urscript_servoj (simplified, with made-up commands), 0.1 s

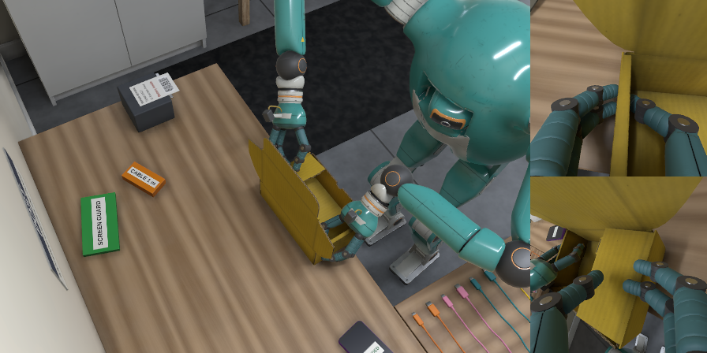R joints 151 72 -145 122 -33 -6 -86, 536 -115 96, 46 61 -64, 30 -79 -53, 28, tips 0 -26 146, 12 25 146, -12 12 142. L joints 88 53 -71 120 -159 86 -1, 587 102 29, 79 1 -62, 0 -100 -2, 5, tips 0 15 143, 12 -6 145, -12 -7 146. Torso joints 383. Base. Camera 1042 440 1199, -33 -43 -84, -81 59 2
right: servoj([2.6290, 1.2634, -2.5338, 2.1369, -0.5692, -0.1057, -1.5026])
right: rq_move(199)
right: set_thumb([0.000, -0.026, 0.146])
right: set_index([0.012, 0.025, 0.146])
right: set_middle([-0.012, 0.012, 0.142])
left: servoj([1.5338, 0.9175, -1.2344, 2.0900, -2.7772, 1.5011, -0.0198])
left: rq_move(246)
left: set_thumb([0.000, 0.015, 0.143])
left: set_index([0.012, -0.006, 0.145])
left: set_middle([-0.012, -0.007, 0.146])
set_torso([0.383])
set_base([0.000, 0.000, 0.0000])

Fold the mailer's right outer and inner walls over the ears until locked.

right: servoj([2.6393, 1.2045, -2.5506, 2.1354, -0.1197, -0.1633, -1.9140])
right: rq_move(166)
right: set_middle([-0.012, 0.046, 0.149])
left: servoj([1.5145, 0.9065, -1.2623, 2.0920, -2.8596, 1.5019, 0.0050])
left: rq_move(255)
left: set_thumb([0.000, 0.005, 0.139])
left: set_index([0.012, 0.003, 0.141])
left: set_middle([-0.012, 0.004, 0.141])
set_torso([0.382])
set_base([0.000, 0.000, -0.0003])
